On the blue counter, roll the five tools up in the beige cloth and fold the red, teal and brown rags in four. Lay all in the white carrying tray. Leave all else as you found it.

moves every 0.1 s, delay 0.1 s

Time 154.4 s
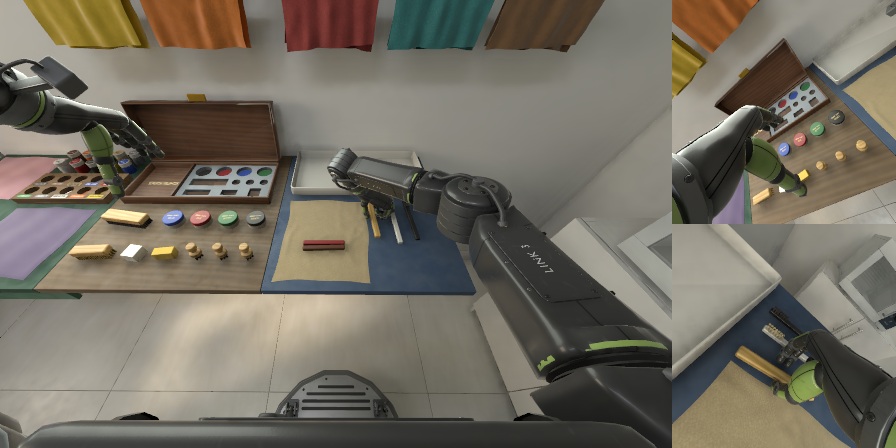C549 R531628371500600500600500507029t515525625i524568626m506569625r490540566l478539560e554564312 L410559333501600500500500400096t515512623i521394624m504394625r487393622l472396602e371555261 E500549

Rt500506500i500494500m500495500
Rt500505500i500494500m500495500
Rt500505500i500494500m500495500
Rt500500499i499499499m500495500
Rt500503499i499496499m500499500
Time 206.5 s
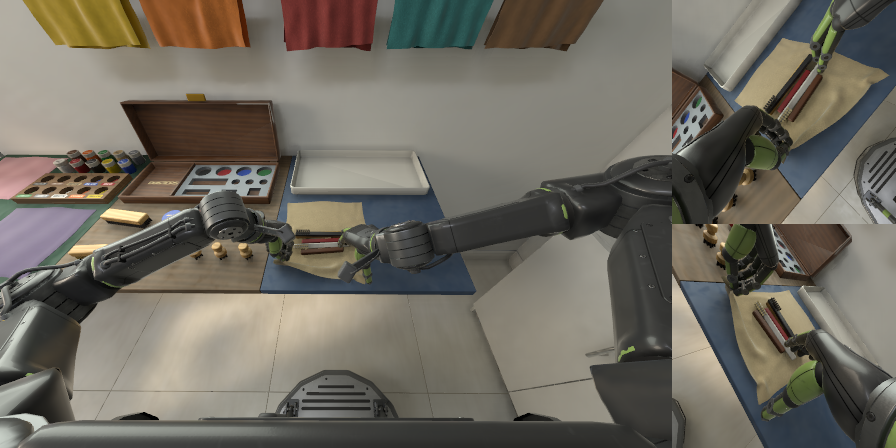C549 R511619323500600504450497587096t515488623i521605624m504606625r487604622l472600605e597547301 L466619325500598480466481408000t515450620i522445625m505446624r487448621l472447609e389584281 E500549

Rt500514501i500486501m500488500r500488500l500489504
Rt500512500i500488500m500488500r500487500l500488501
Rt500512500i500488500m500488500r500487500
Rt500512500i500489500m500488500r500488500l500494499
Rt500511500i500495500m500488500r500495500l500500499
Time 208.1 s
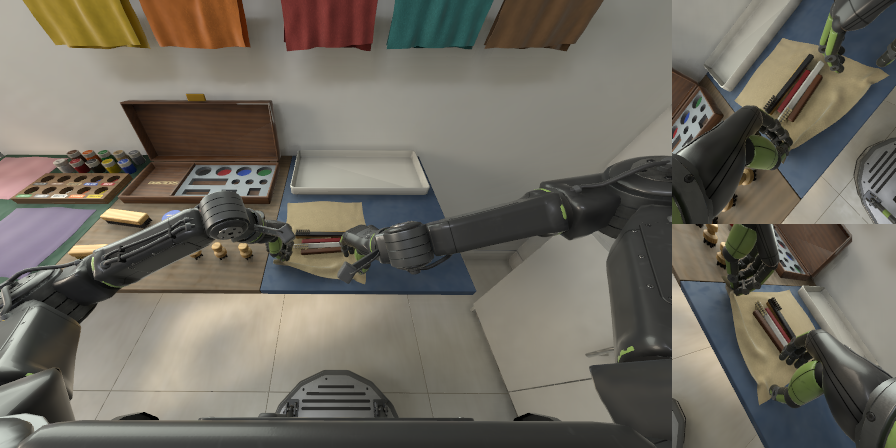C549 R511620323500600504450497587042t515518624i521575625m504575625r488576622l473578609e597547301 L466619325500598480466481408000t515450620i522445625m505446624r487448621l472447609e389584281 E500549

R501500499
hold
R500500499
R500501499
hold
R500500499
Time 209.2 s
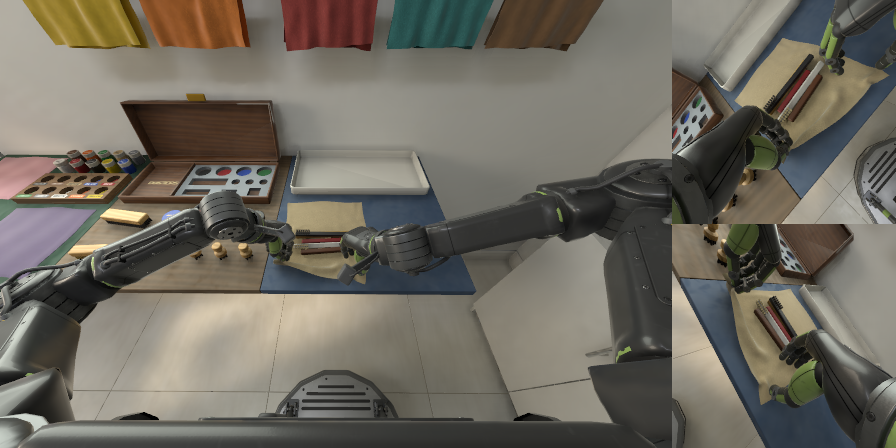C549 R511621323500600504450497587042t515518624i521575625m504575625r488576622l473578609e597549301 L466619325500598480466481408000t515450620i522445625m505446624r487448621l472447609e389584281 E500549

R500502499
R500502499
R500503499
R500505499
R500507499
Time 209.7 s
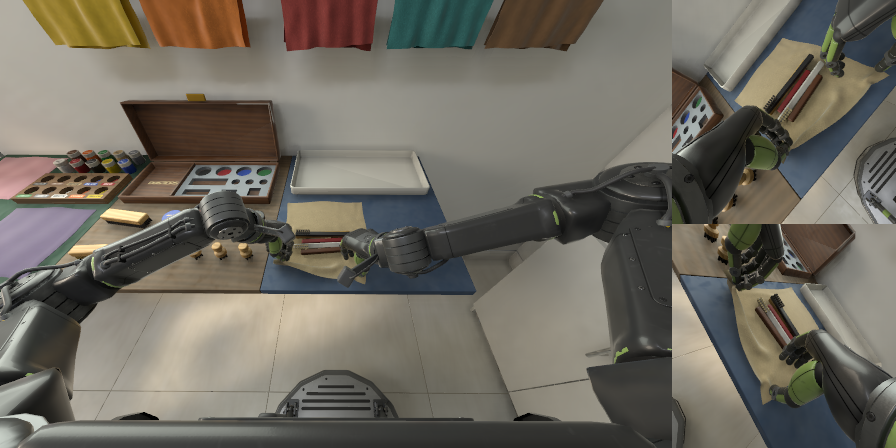C549 R511623323500600504450497587042t515518624i521575625m504575625r488576622l473578609e597550301 L466619325500598480466481408000t515450620i522445625m505446624r487448621l472447609e389584281 E500549

R500508499
R500509500
R501508499
R501506499
R501505499
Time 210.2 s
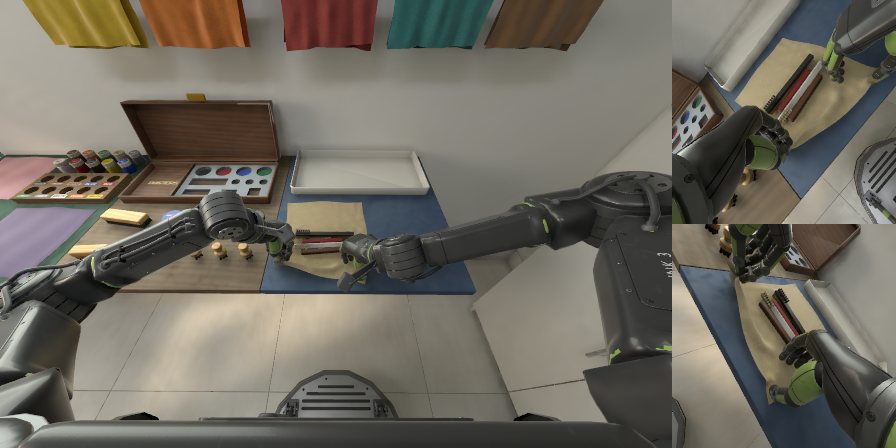C549 R511628323500600504450497586042t515518624i521575625m504575625r488576622l473578609e596553301 L466619325500598480466481408000t515450620i522445625m505446624r487448621l472447609e389584281 E500549

Re497500501
hold
hold
hold
hold
R501502500499500500500
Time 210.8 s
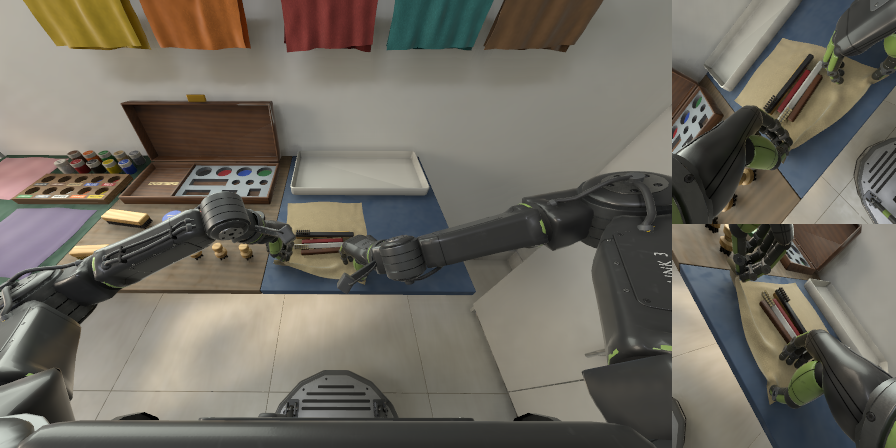C549 R511629323500600503450497587042t514518624i521575625m504575625r488576622l473578609e596554302 L466619325500598480466481408000t515450620i522445625m505446624r487448621l472447609e389584281 E500549

R501502500498500500500t501504500i500496500m500496500r500496500l500496500
Ri500498500m500498500r500494500l500494500
Rt501511498i500495499m500497499r500494500
R500502499500500500500t501518497i500492499m500496499r500496500l500496500
Rt501516497i500492499m500496499r500497500
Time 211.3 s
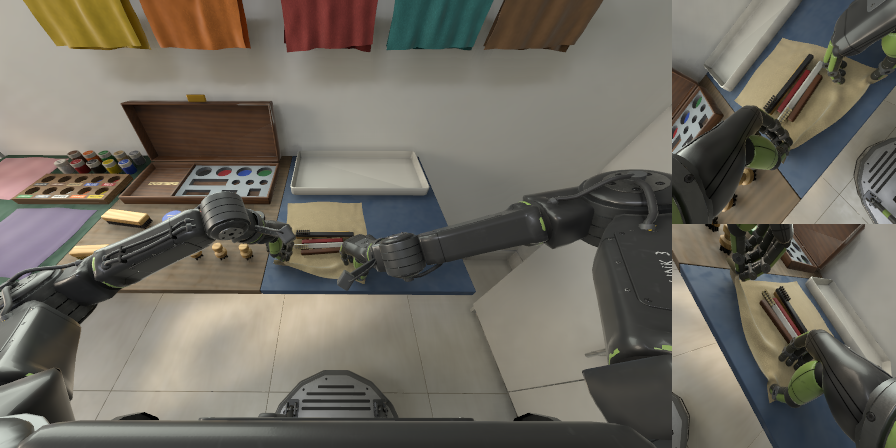C549 R511629323500600501450499587036t515522624i521572625m504573625r488571622l473572609e595553302 L466619325500598480466481408000t515450620i522445625m505446624r487448621l472447609e389584281 E500549

Rt501510498i500494499m500496499r500497500l500497500
Rt500502500m500496500r500495500l500496500
R501500498t499497501i500499500l500495500
Rt499495502m500499501r500497500
Rt500498501i500499500m500499500r500497500l500497500
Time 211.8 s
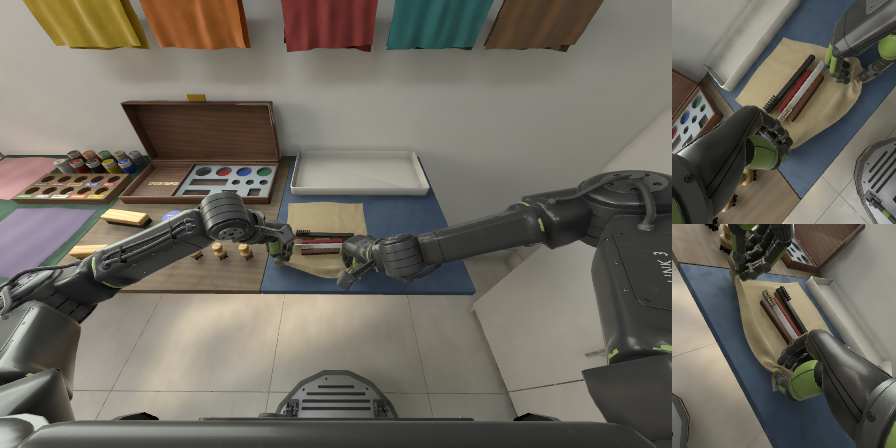C549 R511629323500600501450499587014t516536622i521564624m504566624r488565622l472567609e595553302 L466619325500598480466481408000t515450620i522445625m505446624r487448621l472447609e389584281 E500549

Rt500499501
Rt500498501i500500501m500499500
Rt500496501l500499500
Rt500501500i500498500m500498500r500499500
Rt501508498i500495499m500496500l500498500
Rt501512496i500493498m500496499r500498500
Rt501510497m500496499r500498500l500498500
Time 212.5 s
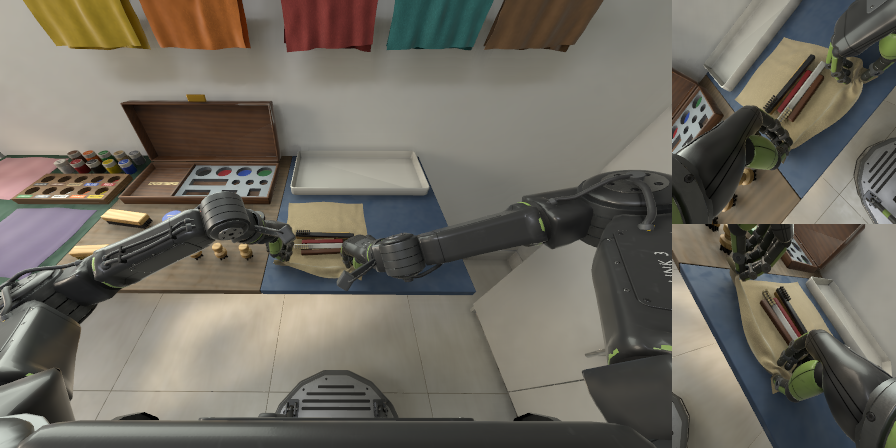C549 R511629323500600501450499587012t516536622i521562624m504563624r488561622l472563609e595553302 L466619325500598480466481408000t515450620i522445625m505446624r487448621l472447609e389584281 E500549

Rt500504499r500498500
Rt500499501i500499500l500498500
Rt499497502m500500501r500498500
Rt499495502i500501501m500501501
Rt499495502r500498500l500499500
Rt500495502l500498500
Ri500502501
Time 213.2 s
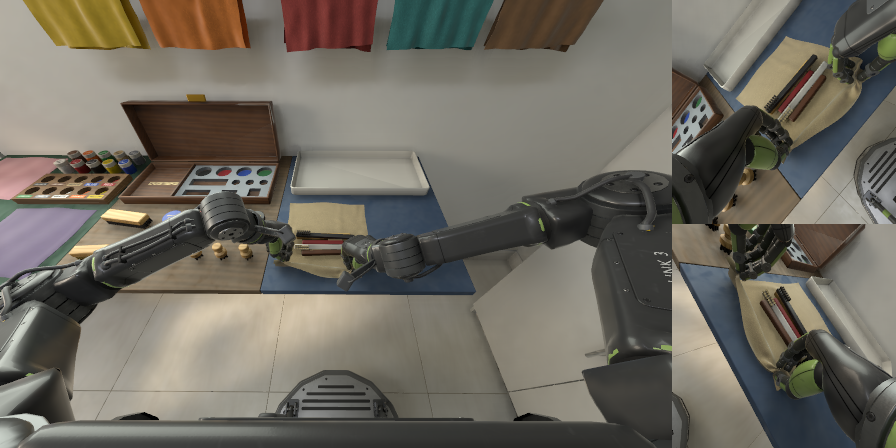C549 R511629323500600501450499587006t515539622i521558624m504560624r488557622l472559609e595553302 L466619325500598480466481408000t515450620i522445625m505446624r487448621l472447609e389584281 E500549

Rt500496501m500500501r500499500
Rt500501500i500499500m500499500
Rt501507498i500496499m500497499
Rt501512496i499493498m500496499r500499500
Rl501499500
Ri500494498m500497499r500499500
Ri500495499r500499500l500499500
Rt501508497i500494498l500499500
Rr500499500
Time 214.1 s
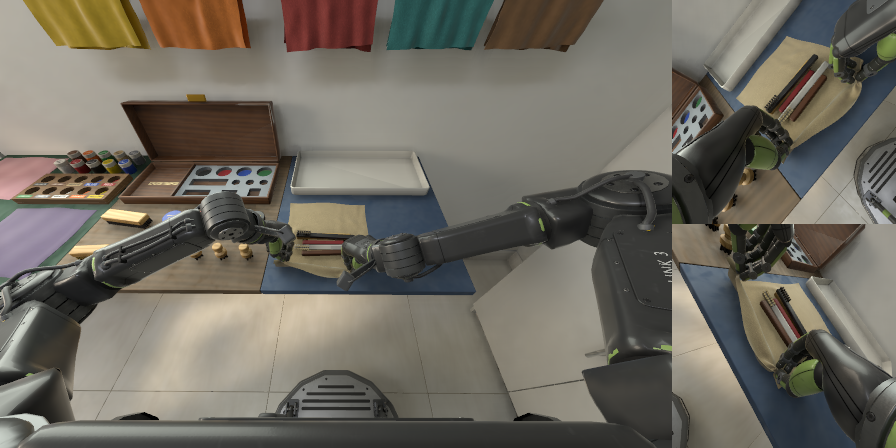C549 R511629323500600501450499587000t516542622i521556624m504557624r488554622l472557609e595553302 L466619325500598480466481408000t515450620i522445625m505446624r487448621l472447609e389584281 E500549

Rm500497500
Rt501509497l500499500
Ri499494498r500499500
Ri499493498
Rr500499500l500499500
Rt501510496m500497499
Ri500492498r500499500
R501500499
R501499500499501500500l500499500
R501497500t501511496m500497499r500499500
R501495500498500500500
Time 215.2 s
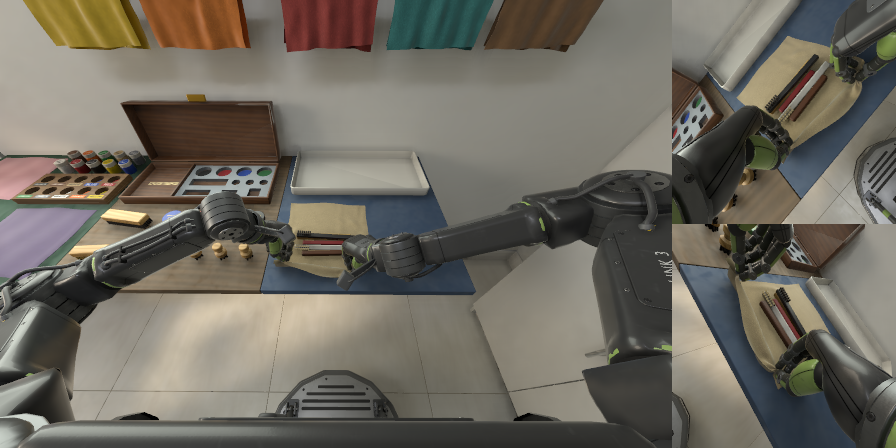C549 R511629323500600501450499587000t516542622i521556625m504555624r488552622l472554609e595553302 L466619325500598480466481408000t515450620i522445625m505446624r487448621l472447609e389584281 E500549

R500494500498501500500i499492497
R500493501498501500500t501511496m501496499r500499500l500499500
R501493501497501500500
R501492503496501500500i500491497
R501492504494502499500t501512495
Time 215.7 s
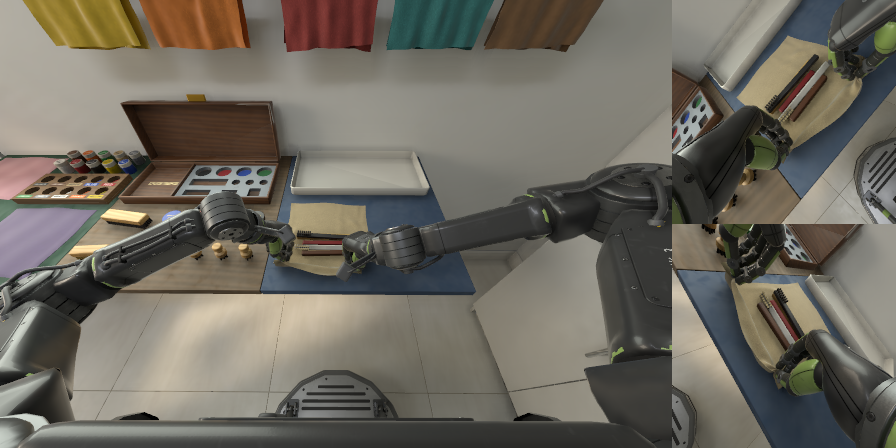C549 R511627324500600496452503587000t516543623i520556625m504555625r488551622l472553609e595550302 L466619325500598480466481408000t515450620i522445625m505446624r487448621l472447609e389584281 E500549

R500491504493502499500
R500491505493502500500
R501493504494501500500r500499500
R501494503496501500500
hold
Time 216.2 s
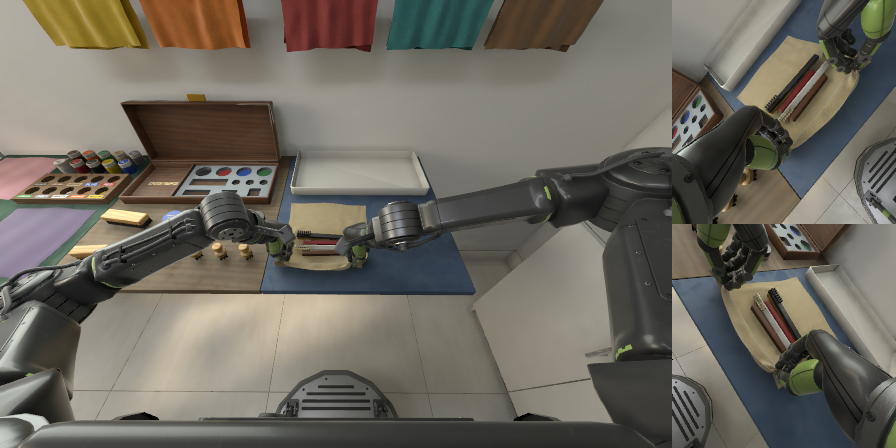C549 R512623326500599484454514588000t516543623i521556625m504554625r488551622l472553609e594545302 L466619325500598480466481408000t515450620i522445625m505446624r487448621l472447609e389584281 E500549

hold
hold
R501498501499500500500 L500497502499500500500
R501497503498500500500 L500496504498500500500
R501495505498501500500 L500495506498500500500
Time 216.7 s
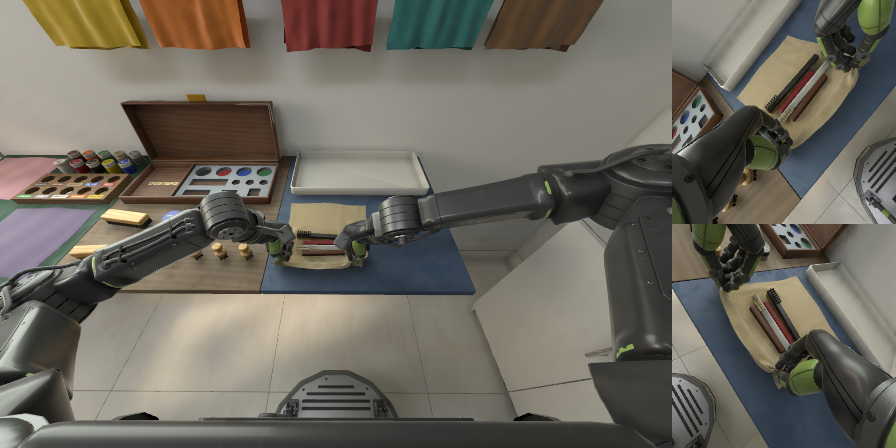C549 R512622327500598482455516588000t516543623i521556625m504554625r488550622l472553609e594544302 L466619326500598479466480408000t515450620i522445625m505446624r487448621l472447609e389584281 E500549

R501494507497501500500 L500493507497501500500
R501493508496501500500 L499493507497501500500
R502493508496501500500 L499493508497500500500
R502493508496501500500 L499493509497500500500
R501493508496501500500 L500492509496501500500
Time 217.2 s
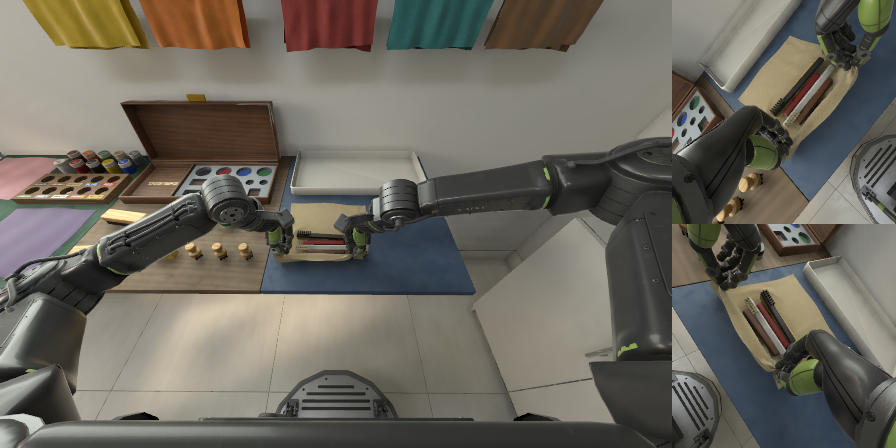C549 R512619330500597476456522587000t516543623i521556625m504554625r488550622l472553609e593542302 L465616329500596474465475410000t515450620i522445625m505446624r487448621l472447609e391582284 E500549

R501494508496501499500e495494502 L500493508496500500500
R501494508496501499500e495495502 L500493508497500500500
R501494508497501500500e495498502 L500493508497501500500
R501495507497500500500 L500493509497501500500
R501495508496500500500 L500494509496500500500
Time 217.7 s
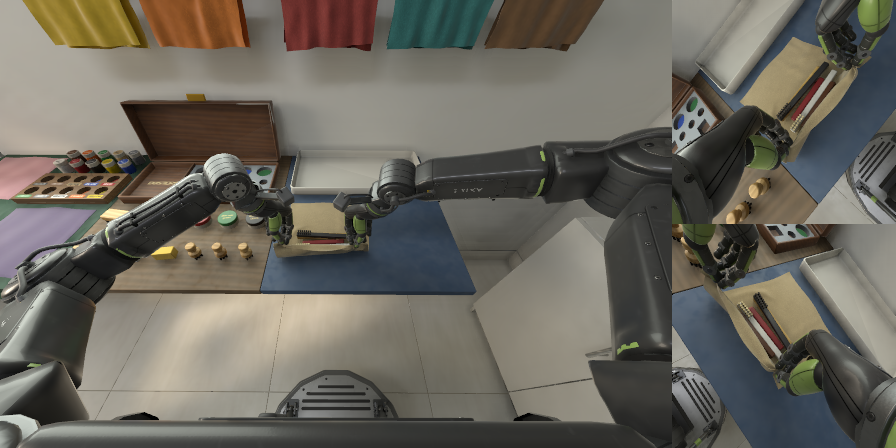C549 R512616335500595468458529586000t516543623i521556625m504554625r488550622l472553609e591540303 L465612334500594467464469412000t515450620i522445625m505446624r487448621l472447609e394580288 E500549

R501495509495501500500 L500494509496500500500
R501495509496501500500 L500495509497500500500
R500495508496500500500 L500495509497501500500
R501495507496500500500 L500494508497501500500
R501495507497500500500 L500495507497500500500
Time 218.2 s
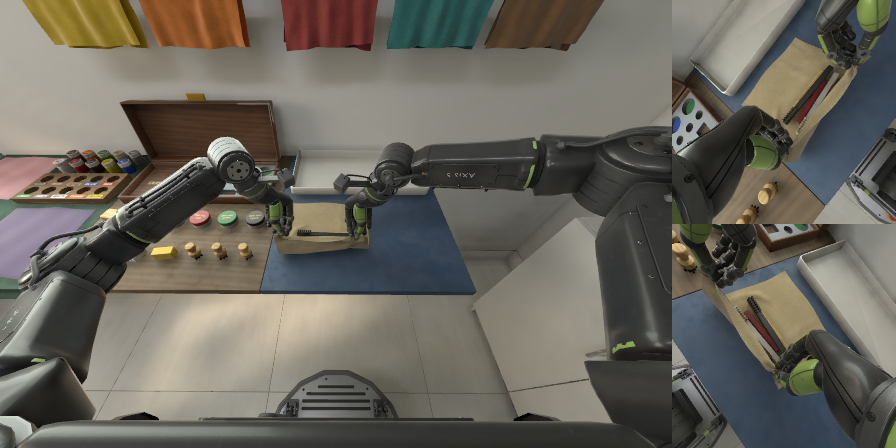C549 R513614339500592461459536584000t516543623i521556625m504554625r488550622l472553609e589541304 L465609339500592460463463415000t515450620i522444625m505446624r487448621l472447609e398578292 E500549

R500496505498501500500 L500496506498500500500
R500497504498501500500 L500497504498500500500
L500498501
L500498500
hold
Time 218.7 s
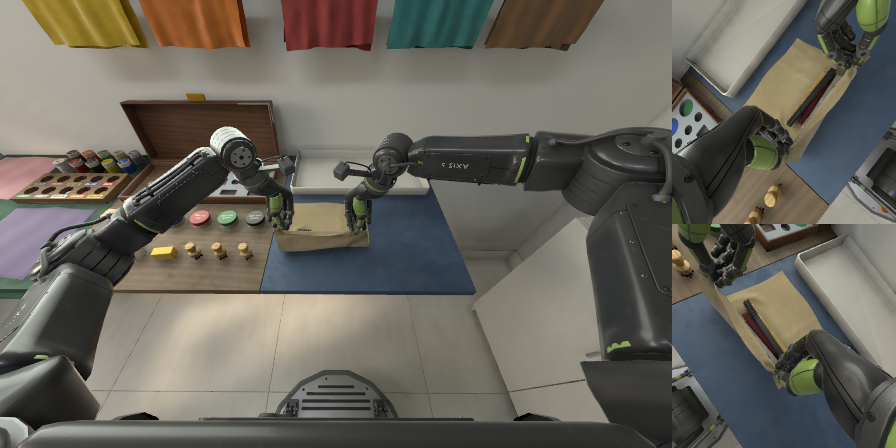C549 R513612342499590456459540582000t516543623i521556625m504554625r488550622l472553609e587541305 L465608342500590456463459417000t515450620i522444625m505446624r487448621l472447609e401577295 E500549

hold
hold
hold
hold
hold
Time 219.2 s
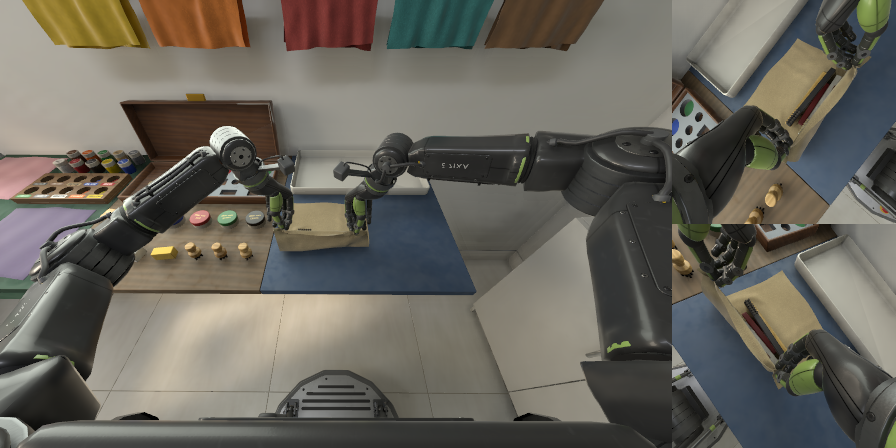C549 R513612342500590456459540582000t516543623i521556625m504554625r488550622l472553609e587541305 L465607342500590456463459416000t515450620i522444625m505446624r487448621l472447609e401577295 E500549

hold
hold
hold
R501500503498500499500 L500500503499500500500
R501501507497500499500 L500501507497500500500
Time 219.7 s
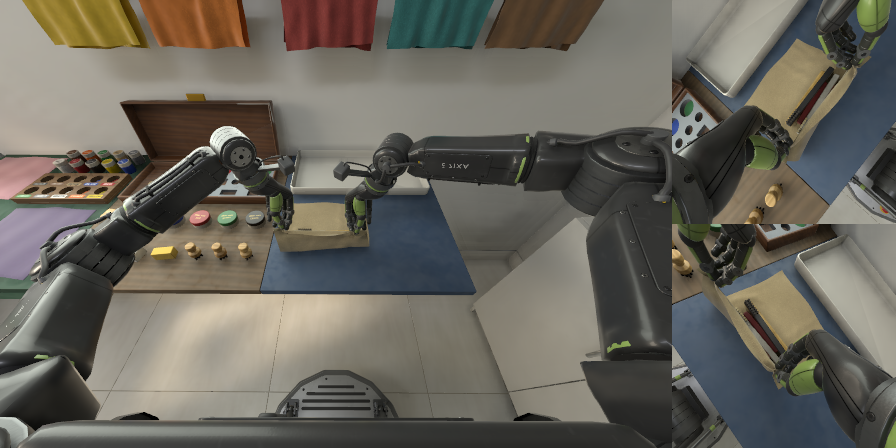C549 R513612342500590456459540582000t516543623i521556625m504554625r488550622l472553609e587541305 L465608342500590456463459416000t515450620i522444625m505446624r487448621l472447609e401577295 E500549

R500502510496501499500 L501502511496499501500
R500502512495502499500 L500502513495499501500
R500501513495502499500 L500502514495499501500
R500502513495502499500 L500502514495499501500
R500503513494502499500 L500503514495499501500
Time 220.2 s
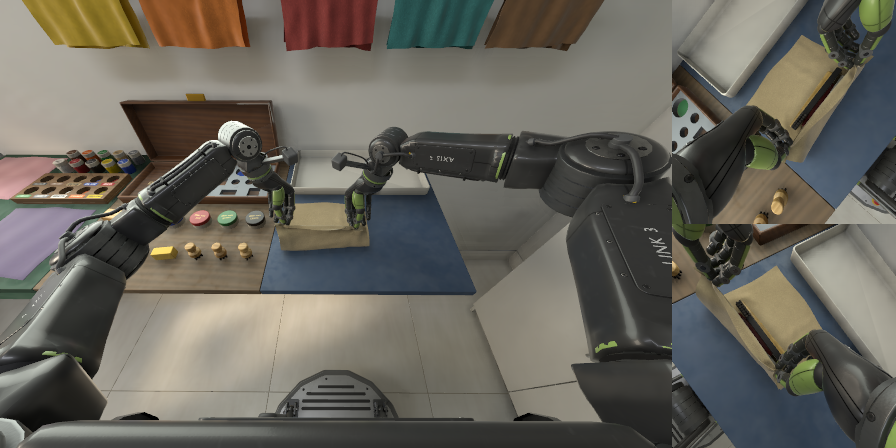C549 R513613348500586449462547580000t516543623i521556625m504554625r488550622l472553609e582544308 L464609348500586449464452420000t515450620i522444625m505446624r487448621l472447609e406576299 E500549

R500503513494501499500 L500504513494499501500
R501505512495501499500 L500506512494499501500
R501506511495501499500 L500507512495499501500
R501508510495502499500 L500509512495499501500
R500509510495502499500 L500510511495499501500
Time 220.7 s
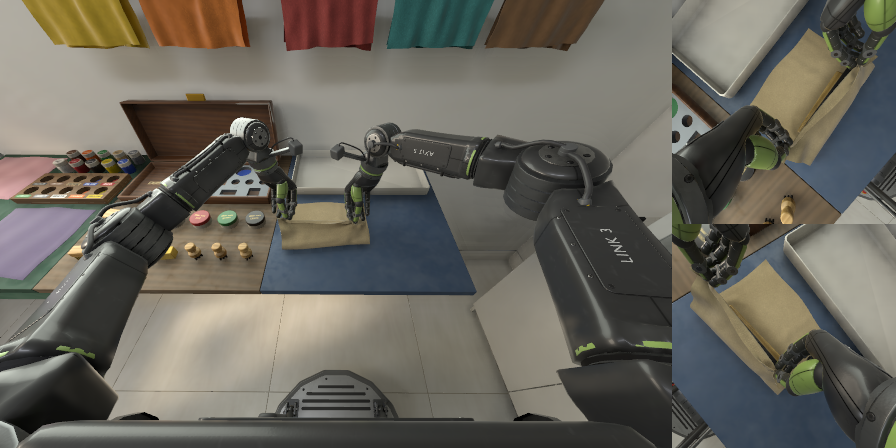C549 R513616355500580440465557575000t516543623i521556625m504554625r488550622l472553609e572549311 L464612356500580440467443425000t515450620i522444625m505446624r487448621l472447609e416574304 E500549

R500509509495501499500 L501511509496500501500
R500509507496501499500 L500511508496500500500
R500508505497501499500 L500511506497499500500
R501506504497501499500 L500510505497499501500
R501506503497500499500 L500509504
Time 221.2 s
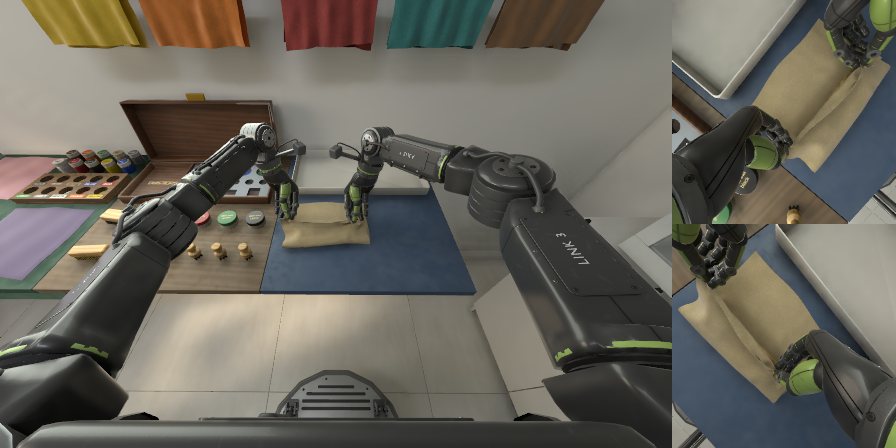C549 R513621360500574433468564570000t516543623i521556625m504554625r488550622l472553609e562555312 L464618361500574433468436430000t515450620i522444625m505447624r487448621l472447609e425572307 E500549

R501506503498500500500 L501508503498500501500
R500504502499501500500 L500507501
R500503500499501499500l500499500 L500505500499499501500
R501501499499500499500
hold
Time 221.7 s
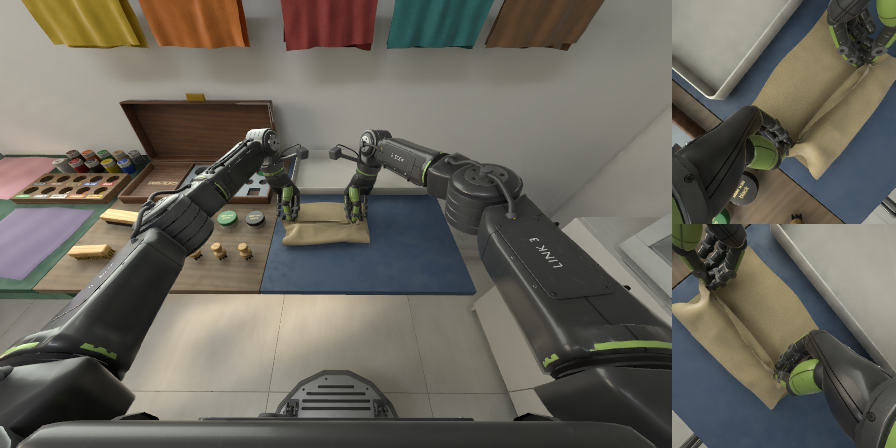C549 R513624362500571430469567568000t516543623i521556625m504554625r488550622l472553609e554559312 L464623363500571430469433432000t515450620i522444625m505446624r487448621l472447609e432571309 E500549

R500499498
hold
hold
hold
hold
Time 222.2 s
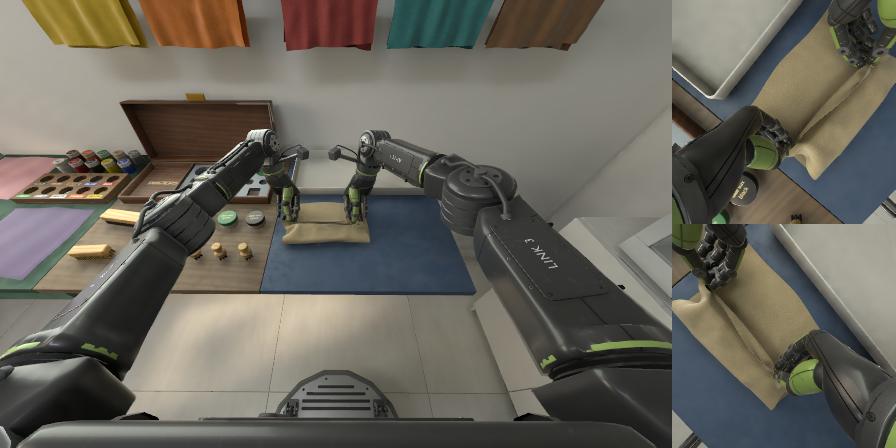C549 R513625362500571429469567567000t516543623i521556625m504554625r488550622l472552609e553559312 L464623363500571430470433432000t515450620i522444625m505446624r487448621l472447609e432571309 E500549

L501499498
hold
hold
hold
hold
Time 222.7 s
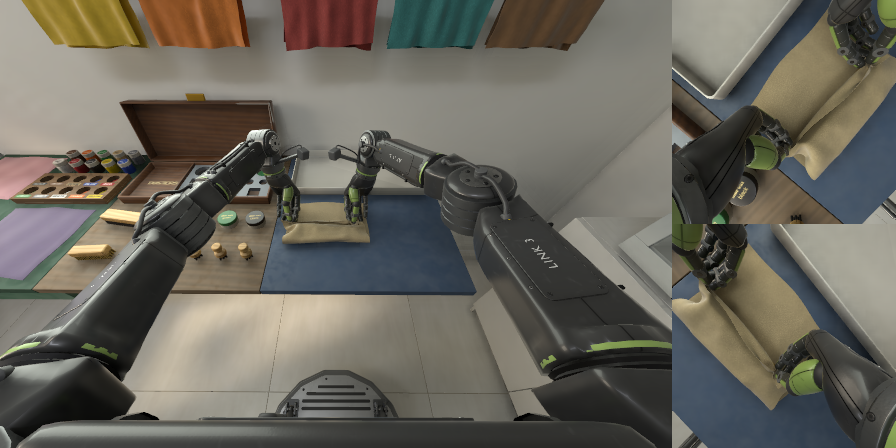C549 R513625362500571429469567567000t516543623i521556625m504554625r488550622l472552609e553559312 L465623363500571430470433432000t515450620i522444625m505447624r487448621l472447609e432571309 E500549

hold
hold
hold
hold
hold
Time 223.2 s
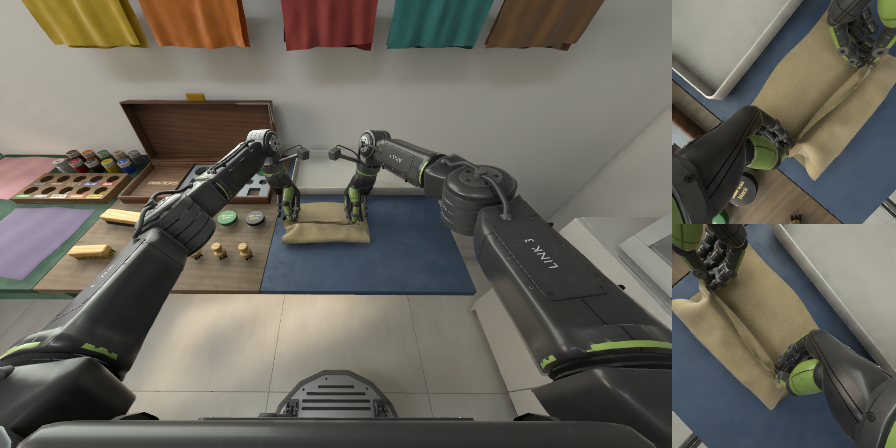C549 R513625362500571429469567567000t516543623i521556625m504554625r488550622l472552609e553559312 L465623363500571430470433432000t515450620i522444625m505447624r487448621l472447609e432571309 E500549

hold
hold
hold
hold
hold
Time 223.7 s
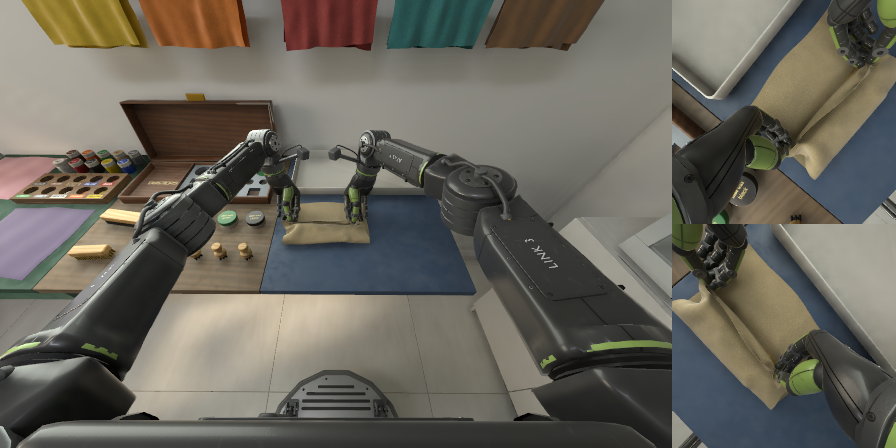C549 R513625362500571429469567567000t516543623i521556625m504554625r488550622l472552609e553559312 L465623363500571430470433432000t515450620i522444625m505447624r487448621l472447609e432571309 E500549

hold
hold
hold
R501498498
R501498498501500501500t501507498i499495498m500500499r500503500l500503501 L500498498t502497499i499506498m500500499r500498500l500497500
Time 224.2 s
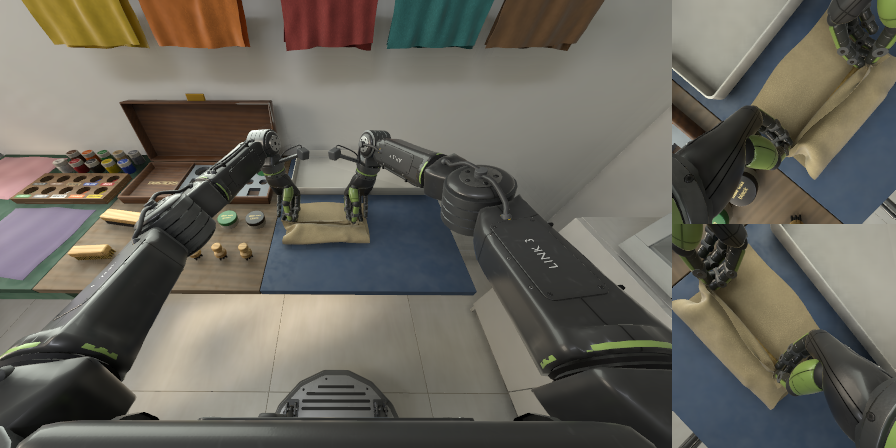C549 R513625362500571429469567567000t516543623i521556625m504554625r488550622l472552609e553559312 L465623363500571430470433432000t515450620i522444625m505447624r487448621l472447609e432571309 E500549

R501497499t500496500i500502499m500505500r500508500l499507501 L500497498501500500500t501509503i499498500m499494501r500492500l500493500
R501497499502500500500t499488502i500508500m500510501r500513500l500512500 L500497498502500500500t500519504i500492500m499490501r500489500l500489500
Rt499486502i500508500r500508499 L500498498502500500500t500519504m500491502r500491500l500492500
R500498498502500500500r500507500l500507500 L501498499502500500500i500494501m500495501r500494500l500493500
R500498498502500500500l501504500 L501498499502500500500m500498500
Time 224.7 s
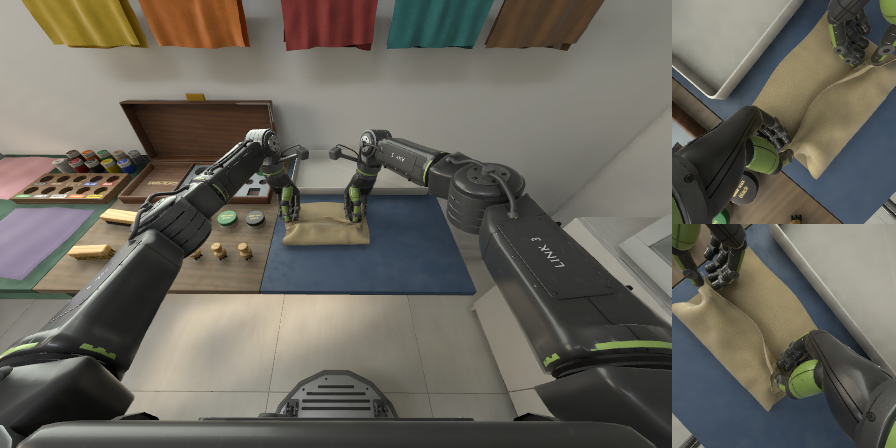C549 R513624362500572431469566569014t515533624i521561625m504563626r488561621l472563609e555558313 L464622363500573431470434431013t515466624i521438625m504438625r487438621l472437609e430572309 E500549

R501498498503500500500t500497500i500505501m500503500r500505501l501505500 L500498499503500500500t500503500i499497500m500497500r500497500l500496500
R501499499504500500500i500505501 L500498500504500500500i500498500
R501499501506500500500i500505501r500502500l500502500 L500498500506500500500t500502500
R501499502508500500500i500506501 L500499501508500500500
R501500504510500500500 L500500503510500499500
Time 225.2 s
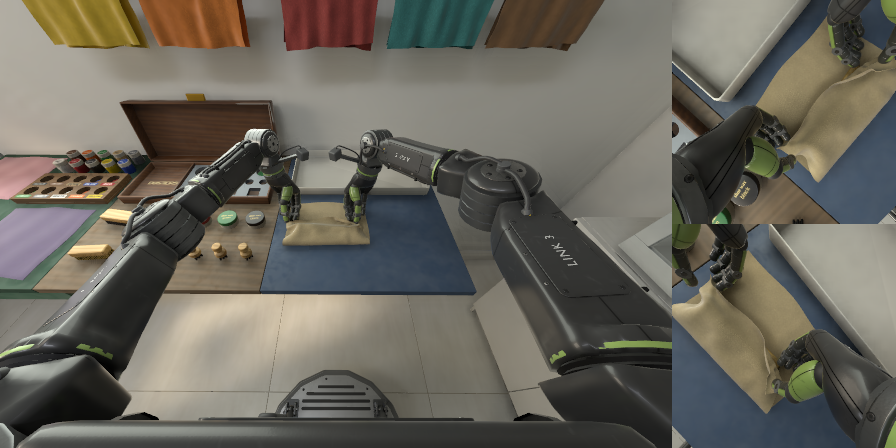C549 R513624363500577436469561573023t515528624i521564625m504566626r488567622l473569609e560556312 L465622364500577436470439427023t515472624i521434626m504434626r487434621l472431609e426574307 E500549

R501501505511500500500 L500499505511500499500
R501500506511500500500i500501500e511491499 L500499505511500500500e487502495
R501498506512500500500i500498500 L500499506511500500500
R501498506511500500500i500497500 L500498506511500500500
R501498506510500500500 L500498506511500500500
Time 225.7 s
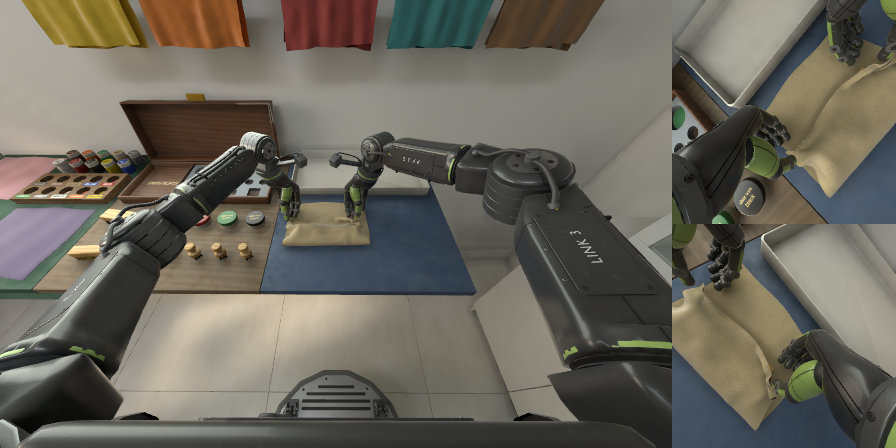C549 R513625367500588453469545584025t515527624i521569626m504567626r488567622l472569609e568552312 L464623368500588453469455416024t515473624i521434626m504434626r487434621l472431609e418576304 E500549

R501498507510500501500 L500498507510500500500
R502498508510500500500 L500499508509500500500
R502498508509500500500 L500498508509500500500
R502497507508500500500 L500497507508500500500
R502497505507500500500 L500496504507501500500
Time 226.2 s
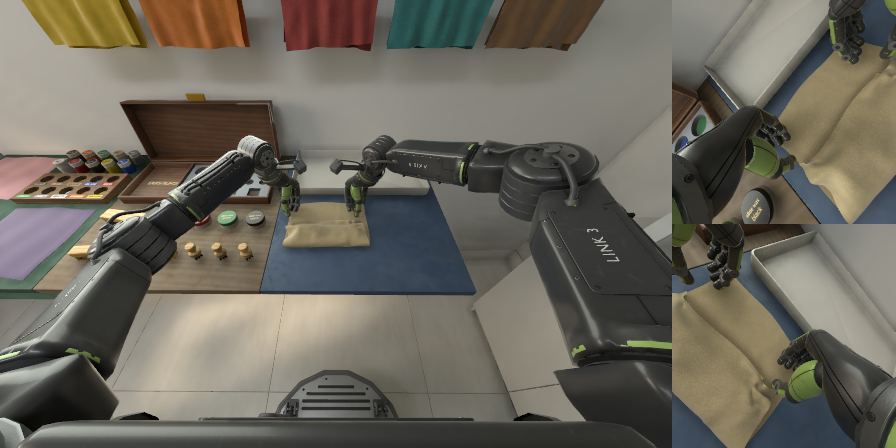C549 R514625372500595470469529591024t515527624i521566626m504567626r488567622l472569609e572549311 L464623373500595470470471409024t515473624i521434626m504434626r487434621l472431609e414578302 E500549

R502494503506500500500 L500494502506500500500
R503490502505500500500 L499490501505500500500
R505485501504500500500 L499486500504500500500
R506483500503500500500 L500483500503500500500
R504484500502500500500 L500484499502500500500
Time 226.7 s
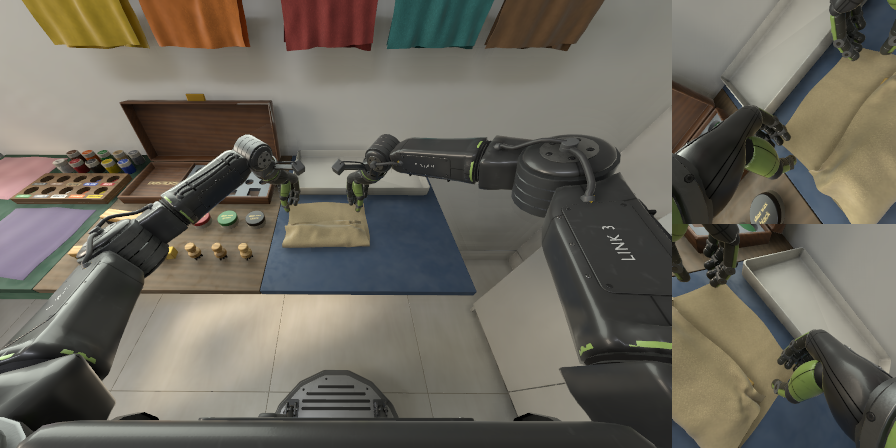C549 R515621375500598480469519593024t515527624i521566626m504567626r488567622l472569609e575546310 L464619375500598480469481407024t515473624i521434626m504434626r487434621l472431609e412578301 E500549

R504487500502500500500 L499487499502500500500
R502493499 L500492499
R501497499
hold
hold
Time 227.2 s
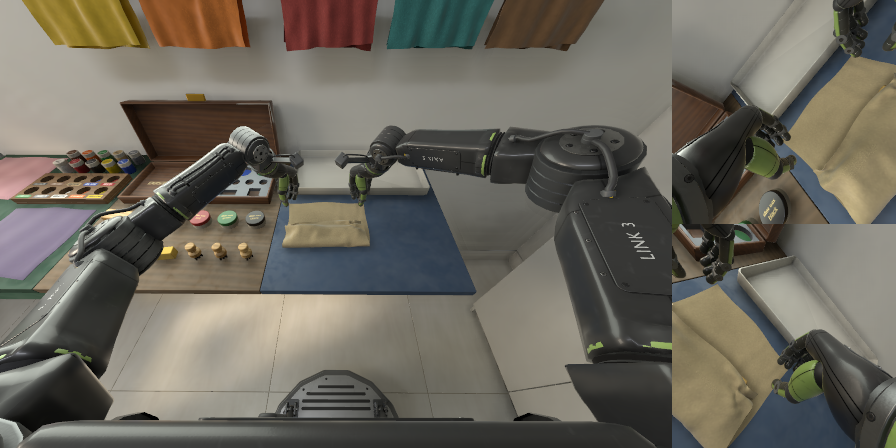C549 R517616375500599483469516594024t515527624i521566626m504567626r488567622l472569609e577543309 L464614375500599483469484406024t515473624i521434626m504434626r487434621l472431609e410576301 E500549

hold
hold
hold
R499498499
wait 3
R501499498
R501499496 L500498497 B502500500
R501499494 L501498495 B504501500
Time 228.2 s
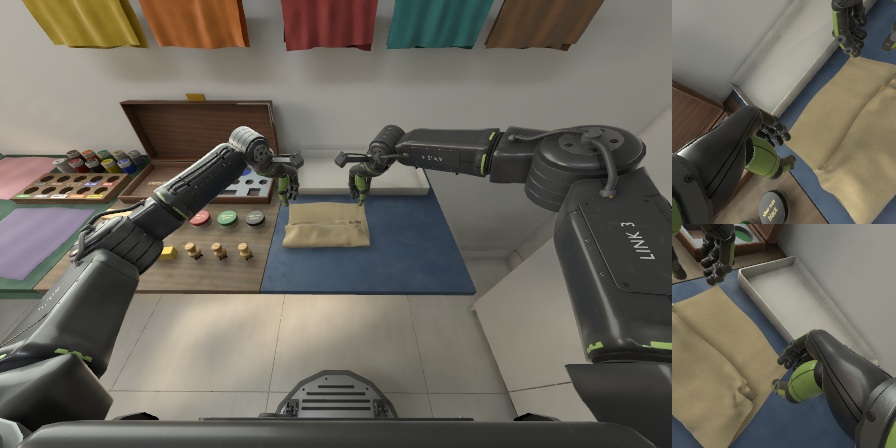C549 R516616375500598483469517594024t515527624i521566626m504567626r488567622l472569609e577543309 L464614375500599483469484406024t515473624i521434626m504434626r487434621l472431609e410576301 E500549

R501499493 L501499493 B506501500
R501500492 L501500491 B508501500
R502499489 L501499489 B510501500
R502499487 L502498488 B512501500
R502499486 L502499486 B513501500
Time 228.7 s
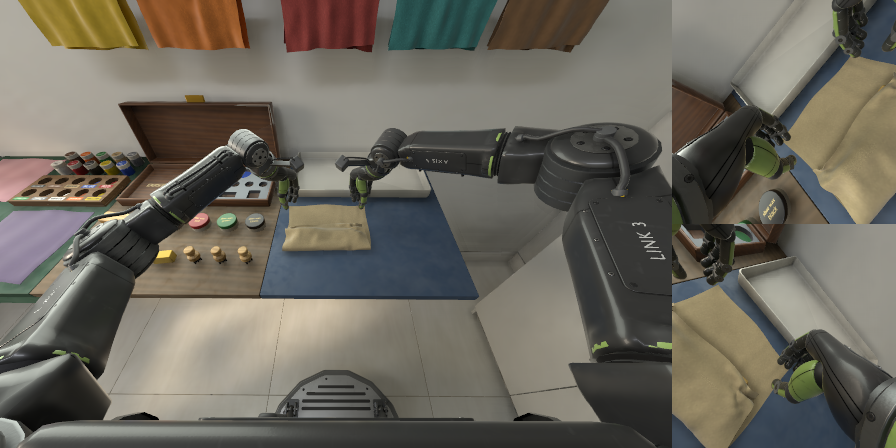C549 R517616371500599483469516594024t515527624i521566626m504567626r488567622l472569609e579541308 L464614372500599483469484406024t515473624i521434626m504434626r487434621l472431609e408577299 E500549

R502499486 L502499485e493500496 B514502500
R502499484 L502499484e491499495 B515502500
R502499483 L502498484 B515502501
R502499483 L502499483 B516502501
R502498484 L502498484 B516502500
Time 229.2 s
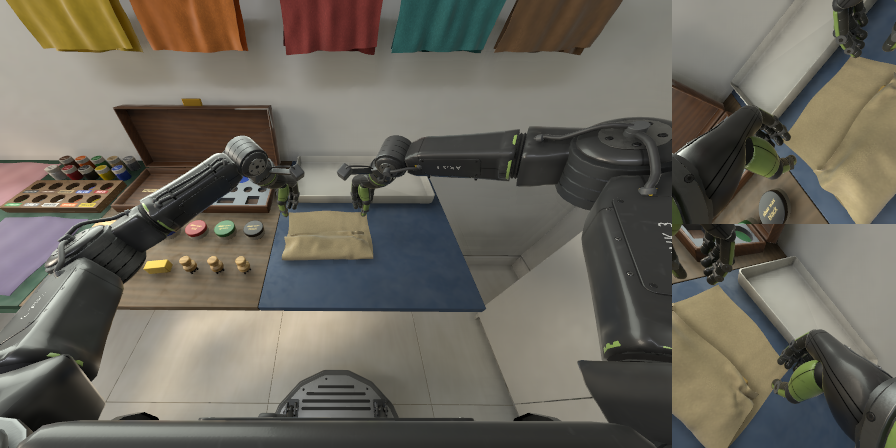C549 R518616364500599483469516594024t515527624i521566626m504567626r488567622l472569609e584539306 L465614364500599483469484406024t515473624i521434626m504434626r487434621l472431609e404577296 E500549

R502499485 L502499485 B515501500
R502500484e505496497 L502499484 B515501500
R502499484e504494497 L502498485 B514502500
R502499486 L502498487 B512502500
R501499488 L501499488 B511501500
